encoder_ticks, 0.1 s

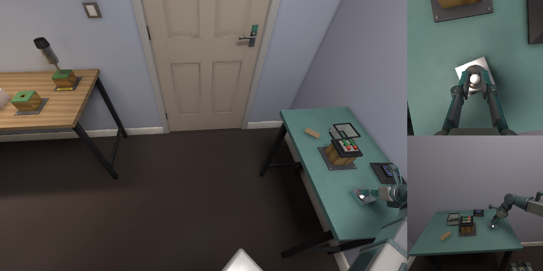R joints 9 83 87 68 21 -68 123, 723 -25 56, 30 29 -91, 69 -73 0, 20. Torso joints 650. Base. Camera 7 225 834, 43 45 -78, 72 -69 0
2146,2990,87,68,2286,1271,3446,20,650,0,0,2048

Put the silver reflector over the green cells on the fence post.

2147,2999,86,67,2285,1262,3448,0,650,0,0,2048
